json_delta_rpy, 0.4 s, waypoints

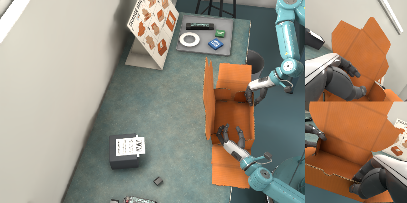R 431 -62 870, 6 34 -94, 99 -10 2, 0, tips 13 40 124, 19 51 124, 1 54 126. L 498 95 891, 9 -99 -8, -98 -8 -17, 33, tips 17 -31 124, 21 -72 126, 5 -86 125. Base. Camera 577 889 2114, 18 -57 -80, -97 -23 -5

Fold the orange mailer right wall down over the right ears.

{"right": {"position": {"x": 1.1, "y": -0.1, "z": -1.0}, "rotation": {"roll": -0.1, "pitch": 0.1, "yaw": -0.2}, "thumb": {"thumb_x": 7.5, "thumb_y": 30.1, "thumb_z": -14.9}, "index": {"index_x": 0.3, "index_y": -15.2, "index_z": -7.2}, "middle": {"middle_x": 4.0, "middle_y": -15.0, "middle_z": -8.0}}, "left": {"position": {"x": -3.6, "y": -3.6, "z": -9.4}, "rotation": {"roll": -0.3, "pitch": 1.2, "yaw": -0.1}, "grip": 0.19, "thumb": {"thumb_x": -1.4, "thumb_y": -0.6, "thumb_z": -1.8}, "index": {"index_x": 0.0, "index_y": 6.2, "index_z": -2.0}, "middle": {"middle_x": -1.2, "middle_y": 16.3, "middle_z": -0.5}}, "base": {"forward": -0.2, "left": -0.2, "turn_left": 0.0}}
